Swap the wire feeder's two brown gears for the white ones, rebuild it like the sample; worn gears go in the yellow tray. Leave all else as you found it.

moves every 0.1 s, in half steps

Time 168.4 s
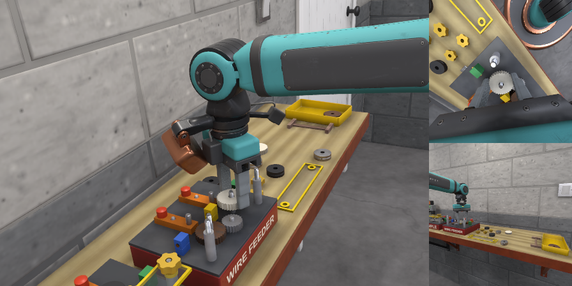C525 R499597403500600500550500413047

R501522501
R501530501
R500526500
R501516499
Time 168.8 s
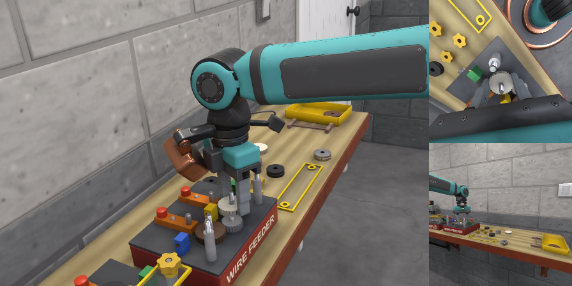C525 R499602403500600500550500413047

hold
R503500500
hold
hold
R503500500500500500511
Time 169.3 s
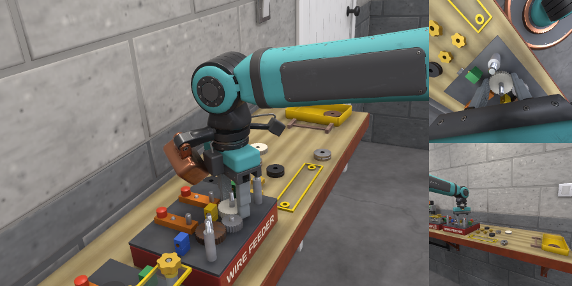C525 R499603403500600500550500413050

hold
hold
hold
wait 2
R501480499
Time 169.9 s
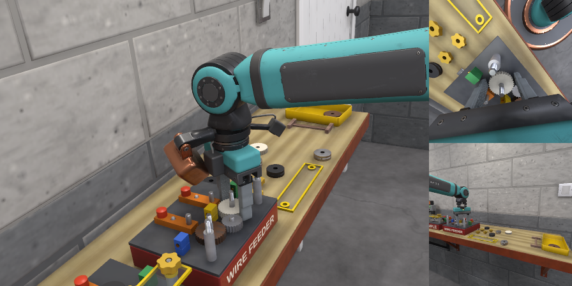C525 R499603403500600500550500413058

R500458497500496500500
R496428490500474500500
R488412475500446500500
R470420446500412500500
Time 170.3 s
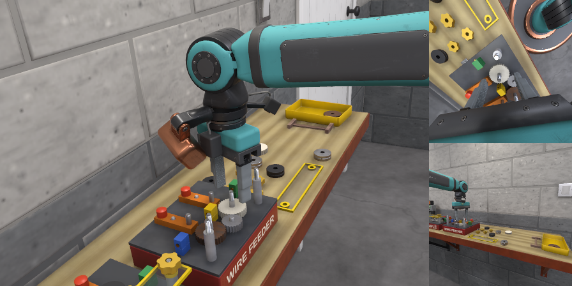C525 R498591401500600500566500425058

R454448417500390500500
R449498409500380500500
R454538417500386500500
R471566448500414500500
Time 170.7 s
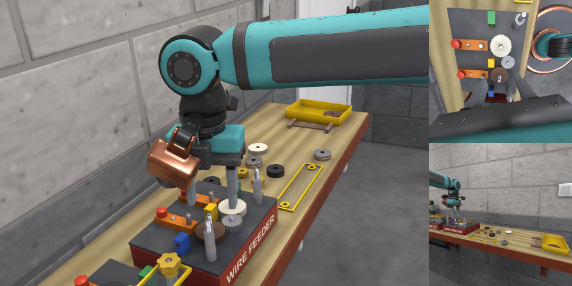C525 R490591386500600501599500483058

R486574473499448499500
R498564491499478501500
R503550497
R504528499
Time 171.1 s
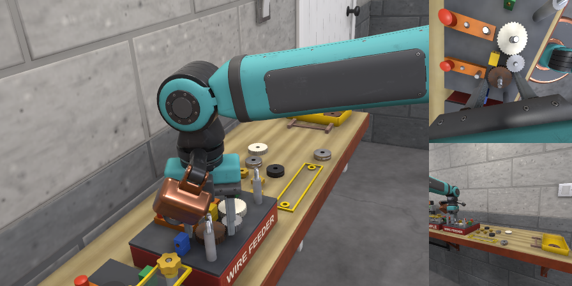C525 R489602384500600500600500499058

R501512499500500500460
R501502499500500500460
R501498499500500500460
R501498499500500500490
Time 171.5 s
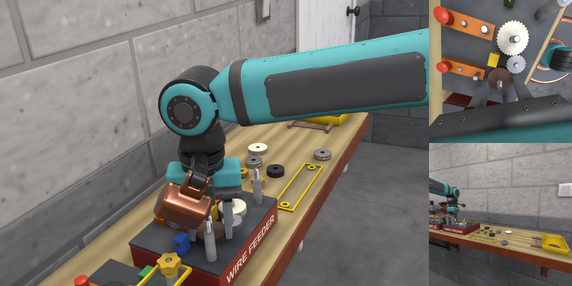C525 R489603384500600500600500499048

R501498499500500500490
R501498499500500500490
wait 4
R501482499
R501464499
R501436499
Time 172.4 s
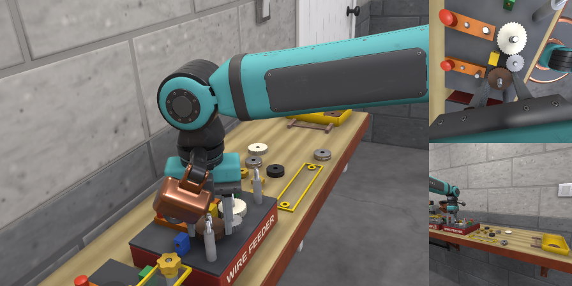C525 R489599384500600500600500499048

R503412500
R505384506
R511366517
R523372549500502500500
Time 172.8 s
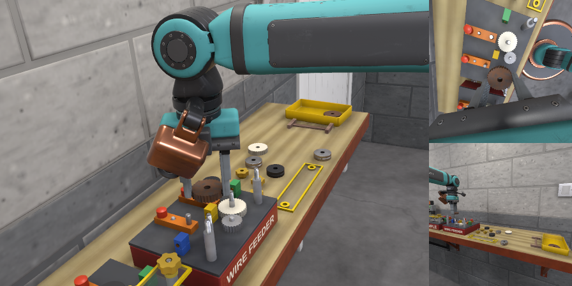C525 R489580386499600500600501499048

R539394581
R552432613500504500500
R560464630501506499500
R566488640501508499500
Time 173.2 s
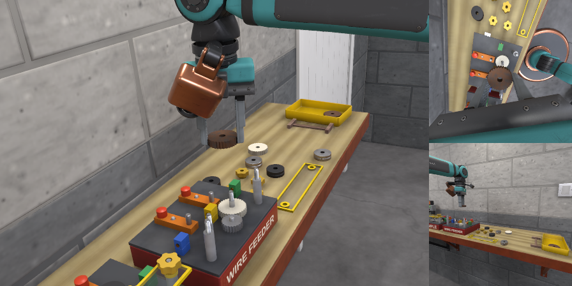C525 R498568405499600499600501496048

R568498644503508497500
R569500643501508499500
R566500643501508499500
R568500642501510499500
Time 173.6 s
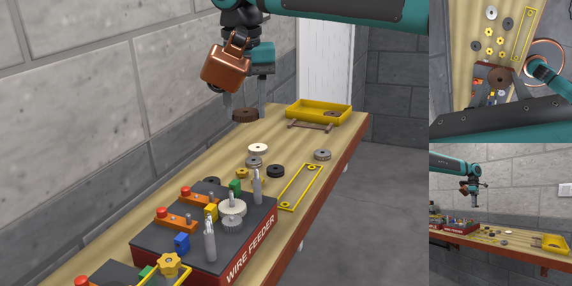C525 R509568429499600499600501491048

R569500643503510497500
R569500643503510497500
R568500644501510499500
R566500643501512499500
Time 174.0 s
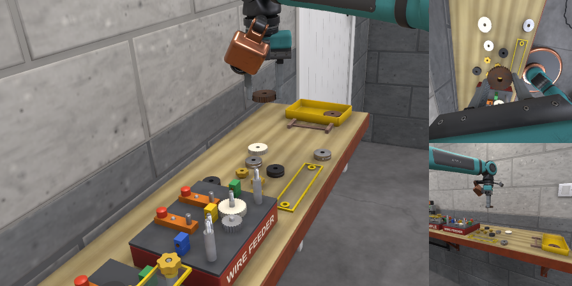C525 R520568454499600499599501485048

R566502643501512499500
R568500642501512499500
R569500643501510499500
R569500643501512499500
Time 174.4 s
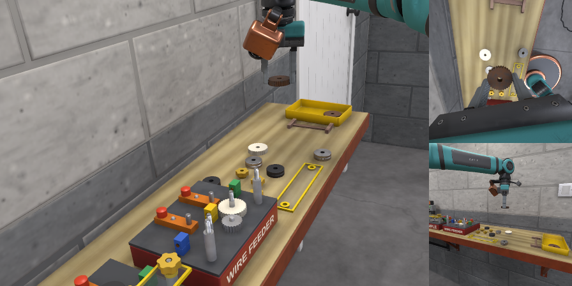C525 R531568478499600499598501479048

R568500642501512499500
R566500640501512499500
R566502640501510499500
R566506640501510499500
